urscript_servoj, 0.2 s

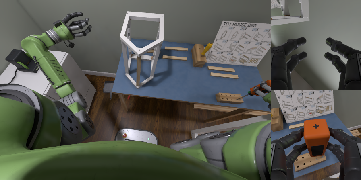R joints 69 -9 54 73 72 -89 70, 441 -640 228, 84 -26 -47, -29 -96 1, 35, tips 18 -25 146, 18 25 145, -18 27 146, -18 -24 145. L joints 41 12 36 77 117 -99 -117, 616 337 390, 76 -65 3, 65 76 2, 40, tips 19 28 146, 18 -28 146, -18 -28 147, -18 28 146. Torso joints 666. Base. Camera 94 7 731, 43 6 -90, 13 -99 0
servoj([1.1987, -0.1589, 0.9508, 1.2738, 1.2566, -1.5519, 1.2235]) # right
rq_move(185) # right
set_thumb([0.018, -0.025, 0.146]) # right
set_index([0.018, 0.025, 0.145]) # right
set_middle([-0.018, 0.027, 0.146]) # right
set_ring([-0.018, -0.024, 0.145]) # right
servoj([0.7226, 0.2142, 0.6213, 1.3363, 2.0387, -1.7249, -2.0346]) # left
rq_move(175) # left
set_thumb([0.019, 0.028, 0.146]) # left
set_index([0.018, -0.028, 0.146]) # left
set_middle([-0.018, -0.028, 0.147]) # left
set_ring([-0.018, 0.028, 0.146]) # left
set_torso([0.666])
set_base([0.000, 0.000, 0.0000])

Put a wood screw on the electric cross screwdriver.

servoj([1.1981, -0.1614, 0.9438, 1.2731, 1.2544, -1.5422, 1.2125]) # right
rq_move(215) # right
set_thumb([0.018, 0.014, 0.123]) # right
set_index([0.018, -0.026, 0.111]) # right
set_middle([-0.018, -0.026, 0.111]) # right
set_ring([-0.019, 0.026, 0.112]) # right
set_thumb([0.019, 0.028, 0.147]) # left
set_middle([-0.018, -0.029, 0.146]) # left
set_base([0.000, 0.000, -0.0001])
